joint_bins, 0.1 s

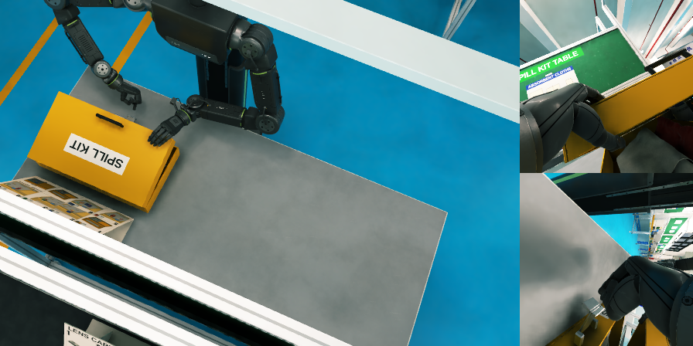R joints 46 77 -109 118 135 -15 -173, 269 -210 54, 59 37 -72, -64 75 -14, 0, tips 18 37 68, 15 40 104, 5 36 63, -8 34 56, -19 32 51. L joints 19 27 -86 109 -78 -67 111, 394 -37 157, 77 -37 -51, -55 1 -83, 60, tips 13 -2 105, 18 -73 106, 3 -75 105, -10 -75 102, -22 -74 92. Torso joints 836. Base. Camera 1027 550 1894, -36 -10 -93, -40 91 6

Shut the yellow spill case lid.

128 128 128 128 128 128 128 0 128 128 128 128 128 128 128 128 128 128 128 128 128 128 128 128 128 128 128 128 128 128 187 128 130 128 128 127 128 128 128 128 128 128 128 128 128 128 128 128 128 128
